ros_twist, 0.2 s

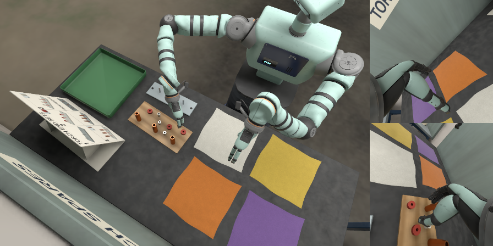R 486 -301 114, 1 0 -100, 71 70 1, 46, tips 13 10 105, 18 69 106, 3 69 105. L 553 -19 267, 0 0 -100, -100 0 0, 81, tips 13 10 103, 18 -89 104, 3 -89 105. Base. Camera 874 -79 1028, -38 -19 -91, -47 88 2

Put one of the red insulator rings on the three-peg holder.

right_twist: {linear: {x: 0.026, y: 0.101, z: 0.009}, angular: {x: -0.02, y: 0.05, z: 0.05}}
right_gripper: {position: 0.046}
right_thumb: {thumb_x: 0.000, thumb_y: 0.000, thumb_z: 0.000}
right_index: {index_x: 0.000, index_y: 0.000, index_z: 0.000}
right_middle: {middle_x: 0.000, middle_y: 0.000, middle_z: 0.000}
left_twist: {linear: {x: 0.000, y: 0.000, z: 0.000}, angular: {x: 0.00, y: 0.00, z: 0.00}}
left_gripper: {position: 0.081}
left_thumb: {thumb_x: 0.000, thumb_y: 0.000, thumb_z: 0.000}
left_index: {index_x: 0.000, index_y: 0.000, index_z: 0.000}
left_middle: {middle_x: 0.000, middle_y: 0.000, middle_z: 0.000}
cmd_vel: {linear: {x: 0.000, y: 0.000}, angular: {z: 0.00}}
